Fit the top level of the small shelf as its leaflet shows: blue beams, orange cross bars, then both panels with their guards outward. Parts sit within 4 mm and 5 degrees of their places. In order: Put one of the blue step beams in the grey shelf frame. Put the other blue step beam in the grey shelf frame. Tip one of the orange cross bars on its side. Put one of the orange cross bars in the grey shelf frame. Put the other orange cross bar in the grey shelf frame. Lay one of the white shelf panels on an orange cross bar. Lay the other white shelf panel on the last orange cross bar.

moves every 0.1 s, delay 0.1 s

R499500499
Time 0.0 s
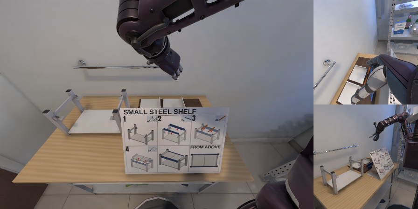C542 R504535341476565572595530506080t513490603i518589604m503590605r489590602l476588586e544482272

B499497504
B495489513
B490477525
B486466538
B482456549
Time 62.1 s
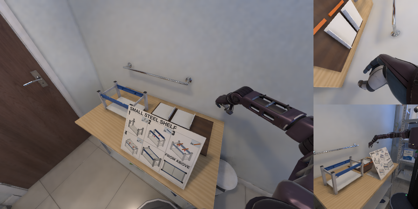C542 R596612367547586521438515577013t512521605i513558606m506537563r491534556l482533550e606561277

R472509494502472503500
R473512493502472503500
R475515492502472503500
R476517491501472502500
R477520490501472503500
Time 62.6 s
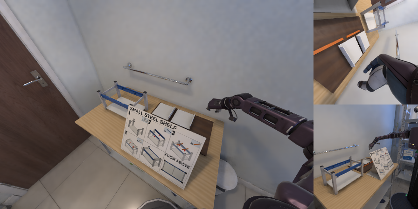C542 R584617365530586541411510545014t512520605i513558606m506537563r492534556l482533550e606562276

R477522489501471503500e496508505
R478525488501471503500
R479525488500471503500
R479528487500471503500
R479529487500471503500
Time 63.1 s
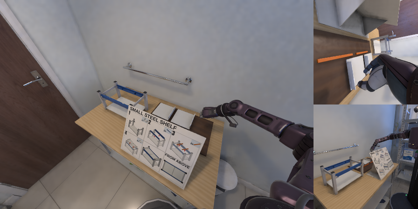C542 R573629360504587550400505498014t512520605i513558606m506537563r492534556l482533550e603569280

R480530487500472502500
R481531488499472502500
R482532489499474502500
R484530490499478502500
R490520493499487501500
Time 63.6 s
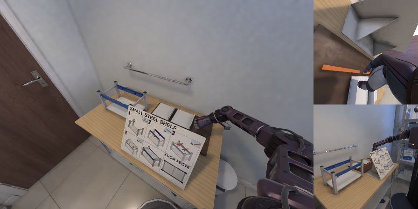C542 R563644354477587545411501454014t512520605i513558606m506537563r492534556l482533550e594580288

hold
R499500499500499500500
hold
R499499500
hold
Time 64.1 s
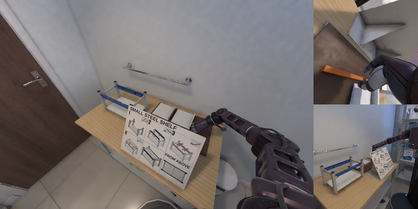C542 R561648353473587542415499447014t512520605i513558606m506537563r492534556l482533550e592582289

hold
hold
R500500499
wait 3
R499508500500500499500
R499517500
R499522500
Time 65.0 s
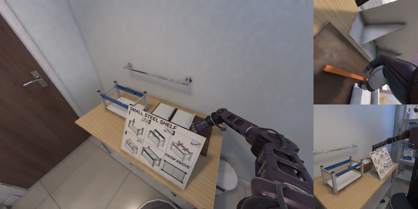C542 R561651353474587542415500447014t512520605i513558606m506537563r492534556l482533550e590583290

R499519499
R499516499
R499513498
R499507499
R499502499
